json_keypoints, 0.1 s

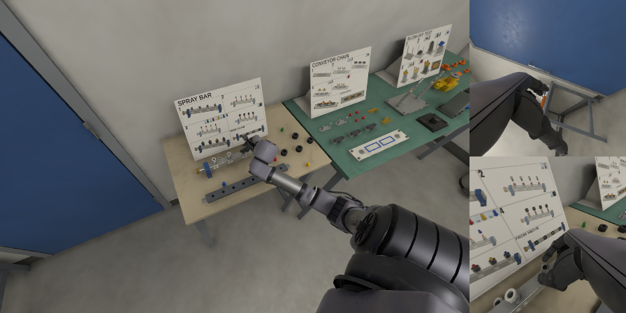R 486 -505 941, 57 18 -80, 12 -98 -14, 12, tips 15 27 125, 22 66 126, 5 44 74, -11 40 66, -27 38 59. L 503 376 929, 42 55 -72, -89 9 -45, 96, tips 15 12 123, 26 -105 124, 5 -106 125, -16 -106 122, -40 -102 103. Base. Head -53 56. Camera 203 -56 1655, 34 -44 -83, -80 -60 0
{"right": {"points": [418.0, -527.3, 1037.4, 484.0, -489.4, 943.1, 487.8, -521.2, 938.6], "thumb": [15.2, 27.4, 124.7], "index": [22.1, 65.8, 125.9], "middle": [5.0, 43.7, 74.3], "ring": [-11.3, 40.3, 65.6], "little": [-27.1, 37.9, 59.3]}, "left": {"points": [452.4, 310.4, 1016.3, 451.1, 381.3, 903.4, 554.3, 371.0, 955.4], "thumb": [15.0, 12.0, 123.1], "index": [25.9, -105.4, 124.4], "middle": [5.0, -106.2, 125.3], "ring": [-16.1, -106.3, 121.7], "little": [-39.7, -102.0, 103.2]}, "base": [0.0, 0.0, 0.000], "head": [-0.923, 0.979]}

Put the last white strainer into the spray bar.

{"right": {"points": [427.4, -530.7, 1059.0, 485.9, -486.2, 962.9, 495.3, -517.3, 959.7], "thumb": [15.3, 27.2, 124.8], "index": [22.0, 65.5, 125.4], "middle": [5.0, 43.7, 74.4], "ring": [-11.6, 40.9, 65.0], "little": [-27.3, 37.9, 59.4]}, "left": {"points": [452.5, 310.2, 1016.3, 451.2, 381.1, 903.4, 554.4, 370.8, 955.4]}}
